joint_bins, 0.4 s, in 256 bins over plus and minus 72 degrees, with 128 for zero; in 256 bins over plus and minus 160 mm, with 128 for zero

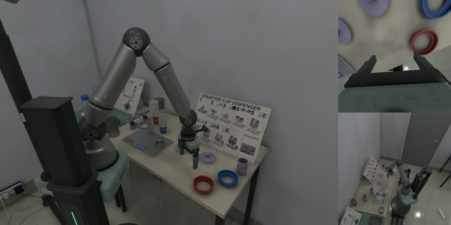R joints 63 29 -10 127 12 25 -30, 166 -376 92, 0 1 -100, -79 -61 0, 108. Torso joints 524. Base. Camera -568 -453 700, 88 19 -44, 19 -98 -5

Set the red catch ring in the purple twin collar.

154 140 138 112 118 130 88 249 128 128 128 128
